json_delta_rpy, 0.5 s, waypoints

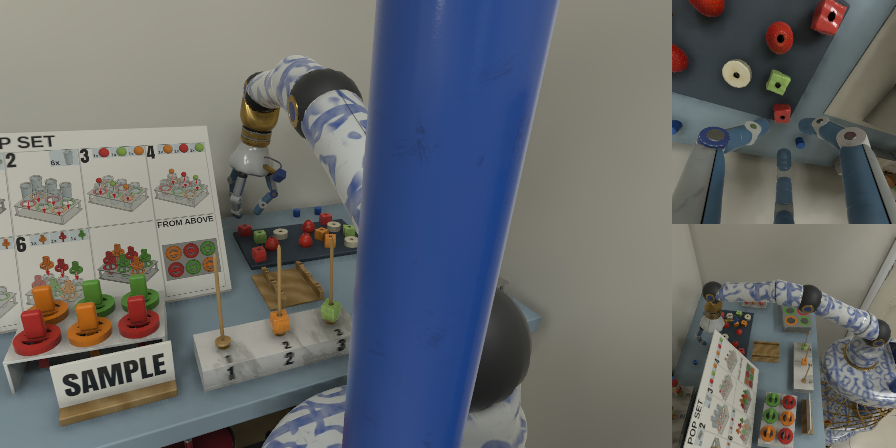R 721 21 75, 13 14 -98, 15 98 16, 38, tips 0 -27 147, 24 14 146, -23 13 146. Base. Camera -178 248 438, 82 -41 -40, -43 -90 5

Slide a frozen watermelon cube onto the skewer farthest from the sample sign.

{"arm": {"position": {"x": -0.7, "y": 0.2, "z": -43.7}, "rotation": {"roll": 0.0, "pitch": -0.1, "yaw": 0.4}, "thumb": {"thumb_x": 0.0, "thumb_y": -0.2, "thumb_z": 0.1}, "index": {"index_x": 0.1, "index_y": 0.6, "index_z": 0.1}, "middle": {"middle_x": -0.3, "middle_y": 0.1, "middle_z": 0.1}}}
